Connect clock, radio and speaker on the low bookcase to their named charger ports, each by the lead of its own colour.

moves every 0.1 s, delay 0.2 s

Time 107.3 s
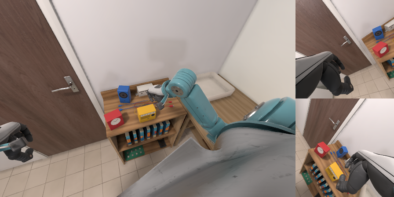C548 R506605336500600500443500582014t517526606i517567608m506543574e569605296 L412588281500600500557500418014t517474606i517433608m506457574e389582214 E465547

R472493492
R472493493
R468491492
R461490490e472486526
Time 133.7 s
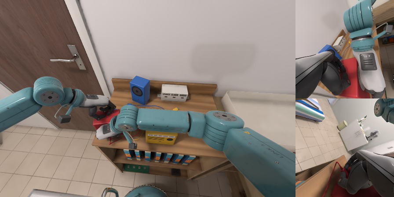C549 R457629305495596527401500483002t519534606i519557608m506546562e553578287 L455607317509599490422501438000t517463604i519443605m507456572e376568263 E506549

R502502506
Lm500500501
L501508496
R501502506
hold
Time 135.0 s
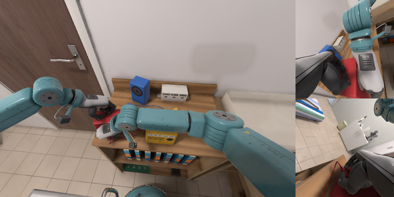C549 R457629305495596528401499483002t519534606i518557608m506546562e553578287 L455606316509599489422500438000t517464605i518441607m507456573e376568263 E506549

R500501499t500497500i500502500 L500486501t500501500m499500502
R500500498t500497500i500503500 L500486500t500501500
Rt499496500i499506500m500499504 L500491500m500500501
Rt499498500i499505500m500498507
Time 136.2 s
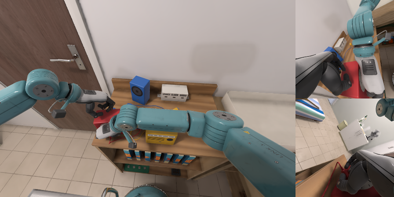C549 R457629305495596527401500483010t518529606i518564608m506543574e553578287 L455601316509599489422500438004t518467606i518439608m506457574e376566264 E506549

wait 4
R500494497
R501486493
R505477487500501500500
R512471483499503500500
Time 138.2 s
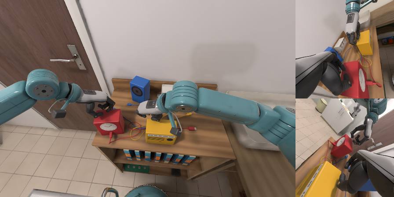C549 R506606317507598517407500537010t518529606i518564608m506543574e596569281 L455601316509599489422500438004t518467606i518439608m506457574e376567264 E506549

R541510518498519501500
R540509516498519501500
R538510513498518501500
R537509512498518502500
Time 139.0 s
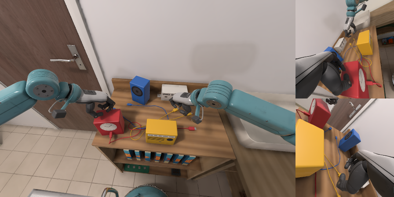C549 R540613330508600505440500580010t518529606i518564608m506543574e612570267 L455601316509599489422500438004t518467606i518439608m506457574e376567264 E506549

R535508509499518502500
R532507508499516502500
R525505506499513502500
R519503504500510501500
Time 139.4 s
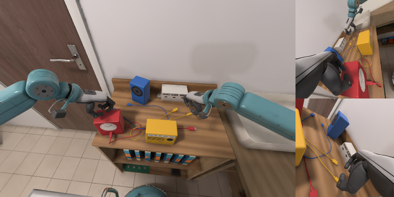C549 R557617334505600501466501594010t518529606i518564608m506543574e617569261 L455601316509599489422500438004t518467606i518439608m506457574e376566264 E506549

R510502502
R503501501
R500500500500500500500
R499500500
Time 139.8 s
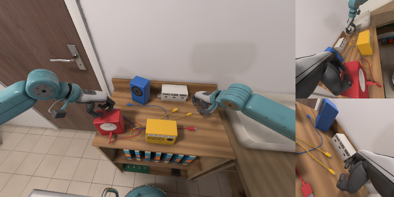C549 R562618335504600501475500597010t518529606i518564608m506543574e618569259 L455601316509599489422500438004t518467606i518439608m506457574e376566264 E506549

hold
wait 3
R499502504500499500500 L507499499500502500500t500504501i500496500
R498506508500497500500 L514497498500505500500
R498510509500496500500 L520496497500510500500t500503500
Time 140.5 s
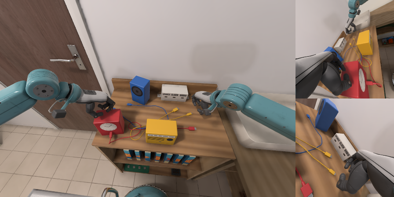C549 R562618335504600501474500597010t518529606i518564608m506543574e618569260 L456601316509599489422500438004t518467606i518439608m506457574e377567265 E506549

R498512507500496500500 L524495496500515500500
R499513505500496500500 L526494495500518500500
R499512503500496500500 L526495495500519500500
R500507501 L527495495500519500500
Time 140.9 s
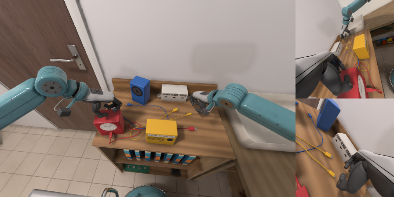C549 R561623339504600501468501595010t518529606i518564608m506543574e616571261 L466598314506599487410500456009t518470606i518435608m506457574e384572273 E506549

L527494496500519500500
L526494495500518500500
L526495495500518500500
L526495495500518500500
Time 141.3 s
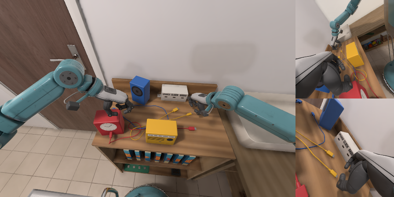C549 R561625339504600501466501594010t518529606i518564608m506543574e616571261 L477596312502599486402500482009t518470606i518435608m506457574e395575284 E506549

L525495496499517500500
L522496496499512500500
L517497497500507499500
L509498498
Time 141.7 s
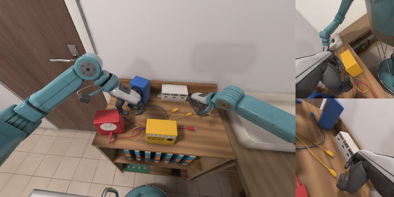C549 R561625339504600501467501594010t518529606i518564608m506543574e616571261 L487594310499599485400499505009t518470606i518435608m506457574e407575292 E506549

hold
L500500500500500500500
hold
hold
hold
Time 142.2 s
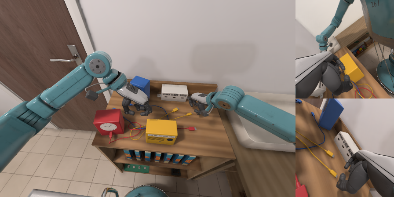C549 R561625339504600501467501594010t518529606i518564608m506543574e616571261 L490594310499599486400500509009t518470606i518435608m506457574e409575293 E506549

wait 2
R492508498
R485517495
R483524494
R486525495
R491520496
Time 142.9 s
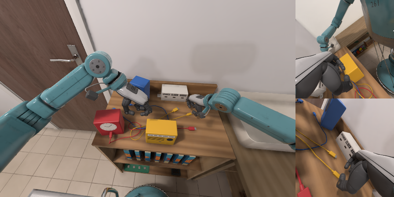C549 R557629338504600501467501594010t518529606i518564608m506543574e613575262 L490594310499599486400500509009t518470606i518435608m506457574e409575293 E506549

R496513498
R500507500
hold
R500501500
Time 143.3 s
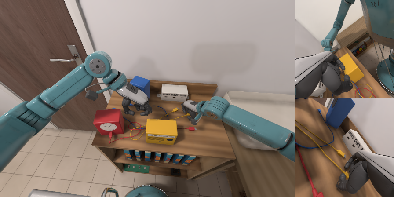C549 R554637337504600501467501594010t518529606i518564607m506543574e611579261 L490594310499599486400500509009t518470606i518435608m506457574e409575293 E506549

hold
Rt500503500i500498501
Rt500505500i501496501
hold
Rt500503500i501495500
Rt500502500i500495500
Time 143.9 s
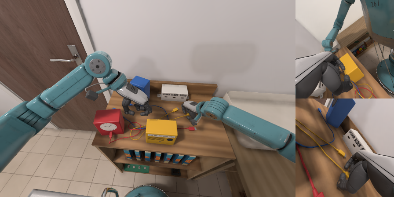C549 R554637337504600501467500594005t518532606i518562608m506543574e611579261 L490594310499599486400500509009t518470606i518435608m506457574e409575293 E506549

Ri500495500
Rt500502500i500495500
Rt500503500i501496500
Ri501496500
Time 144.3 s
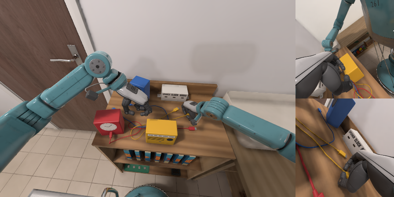C549 R554637337504600501467500594000t518535606i519556607m506543574e611579261 L490594310499599486400500509009t518470606i518435608m506457574e409575293 E506549

Rt500499500i500500501
Rt501507495i501493496m500500499
Rt502517490i503485490m500500497
Rt503522485i505480485
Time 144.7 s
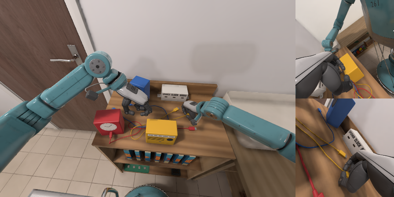C549 R554637337504600501467500594000t518536606i519553607m506543574e611579261 L490594310499599486400500509009t518470606i518435608m506457574e409575293 E506549

Rm500500497
Rt503520487m500500497
Rm500500497
Ri505480485m500500497
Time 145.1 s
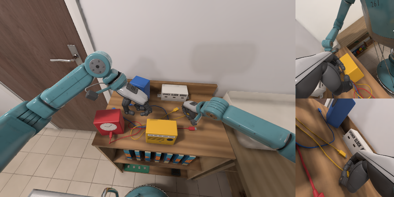C549 R554637337504600501467500594000t518539605i519553607m507543570e611579261 L490594310499599486400500509009t518470606i518435608m506457574e409575293 E506549

hold
Rt503521486m500500497
hold
Rm500500497
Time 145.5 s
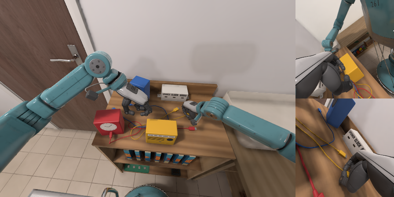C549 R554637337504600501467500594000t518539605i519553608m507543566e611579261 L490594310499599486400500509009t518470606i518435608m506457574e409575293 E506549

hold
hold
Ri505479484m500501499
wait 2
R501495500 L505502500t500499500i500501500
R501488499 L512504499t500495498i500505498m500500499
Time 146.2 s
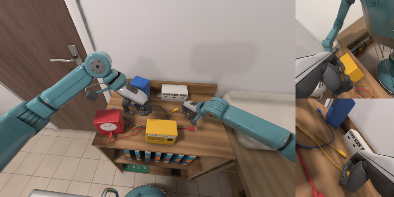C549 R554637337504600501467500594000t518539605i519552608m507544563e611579261 L490594310499599486400500509009t518470606i518435608m506457574e409575293 E506549

R500478495500498500500t503520487i505480485m500501499 L519507498t500498500i500503500m499500500
R500474488500495500500t502517490i504483488m500501498e513484496 L526510498t500496498i500504498m500500499
R500479474500490501500t502513493i503487491 L535514497t501491496i502509496m500500497
R500487462500486501500t502512494i503488492 L542517496t500501500i500501500m500500501
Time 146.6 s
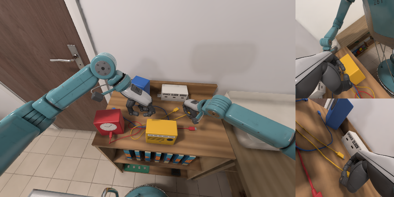C549 R554630335504600501465500594000t518539606i519552608m507545563e614575261 L496596309499599485400500509005t518467606i518439607m506457574e415577295 E506549

R499496455499484501500 L538517496t500498499i500504499m500500499
R498501454499483501500t502514492i503486490m500500501 L528515497t500505503i499495503m500500502
R496503454499482500500t502517490i504484488 L515514498
R495504455500482500500t503519488i505482486 L507512499
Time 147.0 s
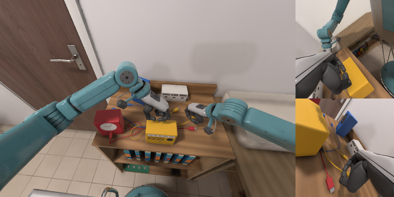C549 R554626319502600502446500584000t518538606i519552609m507545561e623569251 L512603308498599485400500509000t518464604i519443606m506457573e427580296 E506549

R493504457500483501500t503520486i505480484 L502508500
R491503459499483501500t503520487i505481485
R487502461499483501500t503516490i504484488 L500500500
R482502463499483501500t503518488i504482486
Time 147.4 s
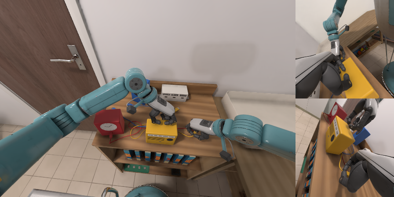C549 R551627298501600502424499565000t518539606i519552609m507545562e628565242 L515607307499599485400500509004t518467606i518439608m506457574e428582296 E506549

R474502468499483501500t503520486i505480484
R466502474499483500500t503518488i504482486e490513517 L500500500
R459500480499484500500i504482487
R456499484499486500500i504482486
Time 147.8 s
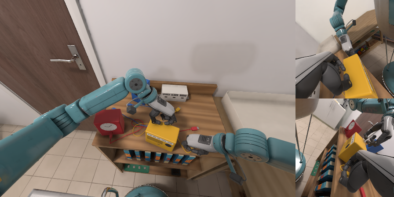C549 R542628285500600502412499547000t518539606i519552609m507545562e626568244 L515607307499599486400500509004t518467606i518439608m506457574e428582296 E506549

R455498486499489501500i504482487
R455497489499491501500t502514492i503486490m500500499
R460500496500493500500t502513493i503487491
R468504503500495500500t502515491i503485489
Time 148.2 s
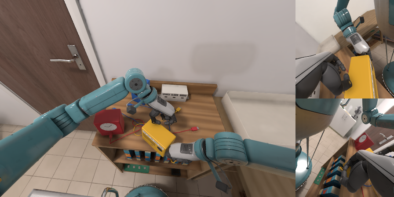C549 R523628278499600501404499529000t518539606i519552609m507545562e615579255 L515607307499599486400500509004t518467606i518439608m506457574e428582296 E506549

R482507508t503518489i504483487m500500501
R495508511t503520487i504481485
R501507509t504522485i505479483
R502504506499500499500t504522484i505479482
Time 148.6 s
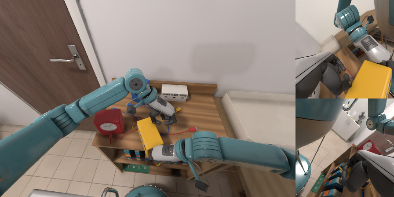C549 R512629279499600501402498522000t517539606i519552609m507545562e607583261 L515607307499599486400500509004t518467606i518439608m506457574e428582296 E506549

R501502503
hold
Rt503521486i505480484
Rt503517489i504483487
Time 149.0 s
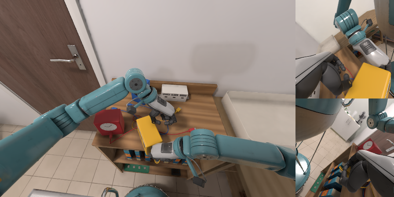C549 R512630280499600501402499522000t518539606i519552609m507545562e607583262 L515607307499599486400500509004t518467606i518439608m506457574e428582296 E506549

Rt502513493i503487491m500500499
Rt502511494i503488492
hold
hold
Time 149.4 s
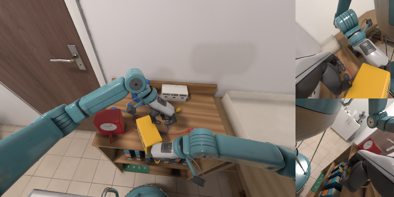C549 R512630281499600501402499522000t517539606i519552609m507545562e607583262 L515607307499599486400500509004t518467606i518439608m506457574e428582296 E506549

hold
hold
hold
hold
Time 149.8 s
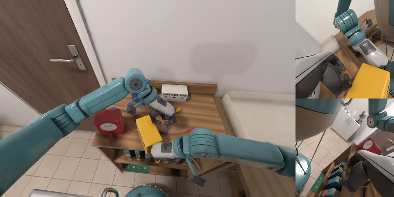C549 R512630281499600500402499522000t517538606i519552609m507545562e607583262 L515607307499599486400500509004t518467606i518439608m506457574e428582296 E506549

hold
hold
hold
hold
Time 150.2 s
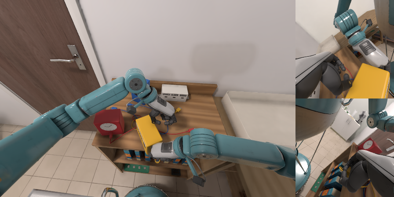C549 R512630281499600500402499522000t517538606i519552609m507545562e607583262 L515607307499599486400500509004t518467606i518439608m506457574e428582296 E506549

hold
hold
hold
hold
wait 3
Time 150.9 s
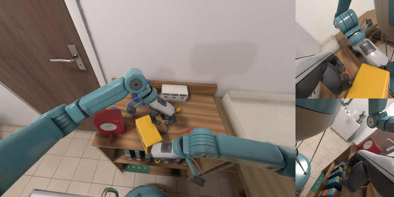C549 R512630281499600500402499522000t517538606i519552609m507545562e607583262 L515607307499599486400500509004t518467606i518439608m506457574e428582296 E506549

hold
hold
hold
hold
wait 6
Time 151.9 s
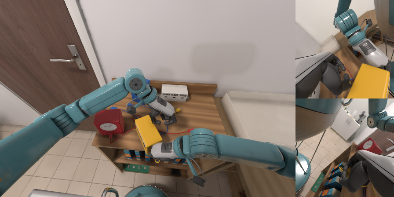C549 R512630281499600500402499522000t517538606i519552609m507545562e607583262 L515607307499599486400500509004t518467606i518439608m506457574e428582296 E506549

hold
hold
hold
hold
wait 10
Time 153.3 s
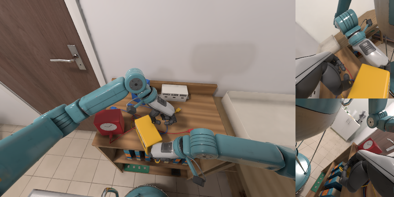C549 R512630281499600501402499522000t517538606i519552609m507545562e607583262 L515607307499599486400500509004t518467606i518439608m506457574e428582296 E506549

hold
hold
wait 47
L498499499501498500500t499506501i499494499
L496499499501496500500t498511501i498489500
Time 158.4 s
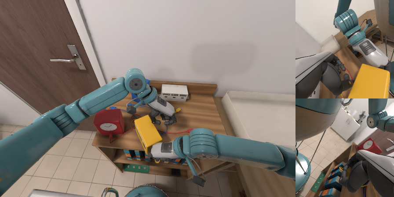C549 R512630281499600501402499522000t518538606i519552609m507545562e607583262 L515607307499599486400500509005t518467606i518439608m506457574e428582296 E506549

L494498498502494500500t498515502i498485500
L492497498502493501500t497514506i498483507
Rt502513493i503487491m500500501 L491497497502492501500t497515512i498483515
Rt502511494i503488492 L492497497502492500500t499516515i499486516
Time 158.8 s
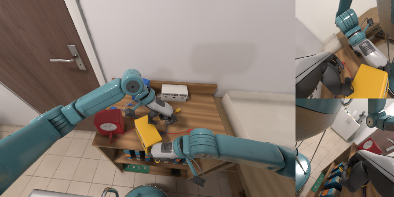C549 R512630281499600501402499522000t518538606i519552609m507545562e607583262 L513606307499599488400499501027t516482609i516423610m506457574e425582295 E506549

L492497497502492500500t501518511i500485509
L491497497502492501500t503511505
L491497497502492501500t500505501
L492497498503492500500t499503500
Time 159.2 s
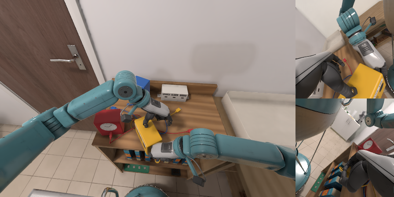C549 R512630281499600500402499522000t518538607i519552609m507545562e607583262 L509605305500600491401499489058t516502625i515402625m506457574e420583293 E506549

L492498498503492500500
L491498497502492500500
L491497497502492501500
L492497497502492501500
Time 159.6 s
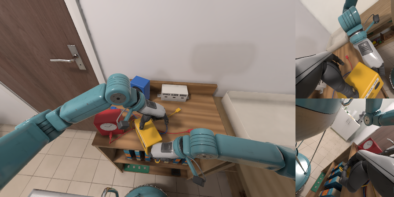C549 R512630281499600500402499522000t518538607i519552609m507545562e607583262 L505604305501600495403500476061t515505625i515401625m506457574e416584291 E506549

L492497497502492501500
L492497497502492500500
L493498498502494500500
L495499499501496501500
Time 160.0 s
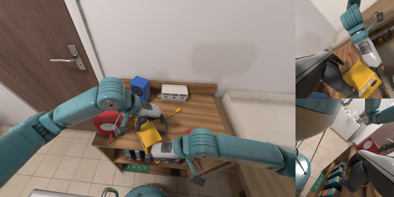C549 R512630281499600500402499522000t518538607i519552609m507545562e607583262 L502602303500600498406500465061t515505625i515401625m506457574e413584289 E506549

hold
hold
L500500500
hold
